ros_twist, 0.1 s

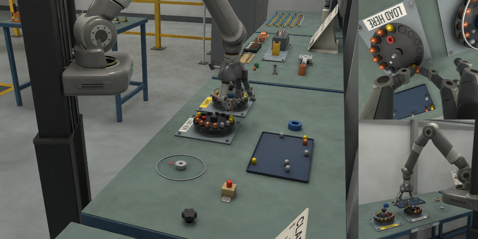R 538 95 101, 3 4 -100, 70 71 5, 8, tips 0 -18 174, 30 96 176, 0 13 176, -30 105 172. Base. Camera 316 -1314 666, 1 91 -41, 100 -2 0

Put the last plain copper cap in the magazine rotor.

twist: {linear: {x: -0.015, y: 0.034, z: -0.080}, angular: {x: 0.00, y: -0.06, z: -0.13}}
gripper: {position: 0.000}
thumb: {thumb_x: 0.000, thumb_y: -0.008, thumb_z: 0.015}
index: {index_x: 0.000, index_y: 0.000, index_z: 0.000}
middle: {middle_x: 0.000, middle_y: 0.012, middle_z: 0.015}
ring: {ring_x: 0.000, ring_y: 0.000, ring_z: 0.000}
cmd_vel: {linear: {x: 0.000, y: 0.000}, angular: {z: 0.00}}
